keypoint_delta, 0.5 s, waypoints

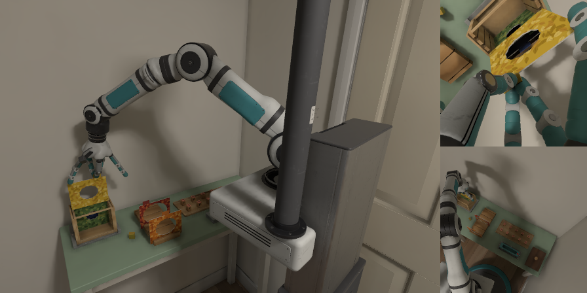R -463 455 910, -20 97 11, -52 -20 83, 0, tips 0 -6 146, 89 -29 145, 5 5 150, -6 6 147, -100 -32 140. Camera 711, 1 34 94, 100 -2 0

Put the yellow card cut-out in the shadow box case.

R500560500502502496497500504t500515490i501499500m487481486r511488490l500500500
